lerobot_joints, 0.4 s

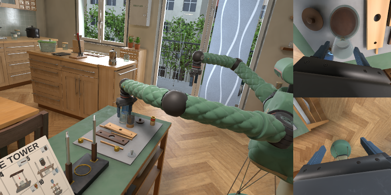R joints 115 49 -94 115 -69 97 -113, 658 -186 260, 0 0 -100, 0 -100 0, 110. L joints 107 37 -114 75 106 -81 11, 949 304 71, 0 0 -100, 38 93 0, 76. Torso joints 452. Base. Camera 244 1307 660, 45 -82 -35, -86 -51 10
{"right_j1.pos": 115.2, "right_j2.pos": 48.9, "right_j3.pos": -93.8, "right_j4.pos": 114.8, "right_j5.pos": -69.0, "right_j6.pos": 96.8, "right_j7.pos": -113.4, "right_grip.pos": 100, "left_j1.pos": 106.7, "left_j2.pos": 37.5, "left_j3.pos": -113.6, "left_j4.pos": 74.7, "left_j5.pos": 105.9, "left_j6.pos": -80.8, "left_j7.pos": 10.9, "left_grip.pos": 69, "t1.pos": 451.5, "forward.pos": 0.0, "left.pos": 0.0, "turn_left.pos": 0.0}

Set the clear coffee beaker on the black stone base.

{"right_j1.pos": 115.3, "right_j2.pos": 48.9, "right_j3.pos": -93.8, "right_j4.pos": 114.8, "right_j5.pos": -68.9, "right_j6.pos": 96.8, "right_j7.pos": -113.4, "right_grip.pos": 100, "left_j1.pos": 106.4, "left_j2.pos": 37.5, "left_j3.pos": -113.6, "left_j4.pos": 74.7, "left_j5.pos": 105.8, "left_j6.pos": -80.6, "left_j7.pos": 11.0, "left_grip.pos": 43, "t1.pos": 451.5, "forward.pos": 0.0, "left.pos": 0.0, "turn_left.pos": 0.0}
